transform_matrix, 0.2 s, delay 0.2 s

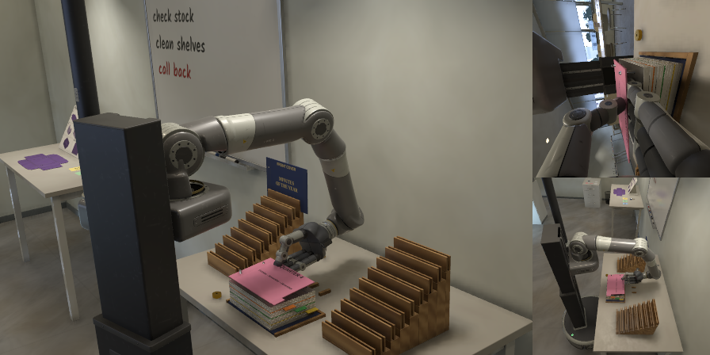R 365 -46 106, -94 21 -26, 23 -16 -96, 0, tips 0 -4 170, 30 13 190, 0 15 190, -30 19 191. Base. Camera -889 -1152 861, 71 64 -28, 66 -75 -6
matrix: 0.248 0.227 -0.942 0.365 0.963 -0.161 0.215 -0.046 -0.103 -0.961 -0.258 0.106; gripper: 0.000; thumb: 0.000 -0.004 0.170; index: 0.030 0.013 0.190; middle: 0.000 0.015 0.190; ring: -0.030 0.019 0.191
base: 0.000 0.000 0.000

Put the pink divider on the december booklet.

matrix: 0.252 0.229 -0.940 0.367 0.962 -0.164 0.218 -0.046 -0.105 -0.959 -0.262 0.106; gripper: 0.013; thumb: 0.000 -0.022 0.178; index: 0.030 0.014 0.190; middle: 0.000 0.014 0.190; ring: -0.030 0.018 0.191
